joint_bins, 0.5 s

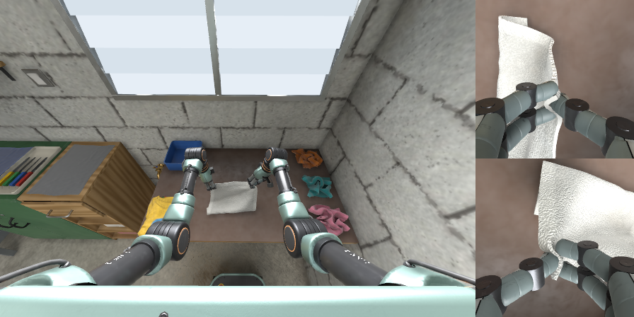R joints 27 -9 64 10 -91 -108, 556 -85 137, -2 31 -95, -39 88 29, 0, tips 0 -5 141, 12 9 145, -12 9 145. L joints 26 -8 68 2 -94 -162, 551 133 135, -2 -16 -99, 97 24 -6, 0, tips 0 5 142, 12 -5 144, -12 -5 144. Torso joints 940. Base. Head 0 50. Camera 132 0 857, 64 0 -77, 0 -100 0

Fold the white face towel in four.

128 128 135 128 123 131 0 128 128 128 128 128 128 128 128 128 129 128 133 129 123 129 0 128 128 128 128 128 128 128 128 128 128 128 128 128 128 128
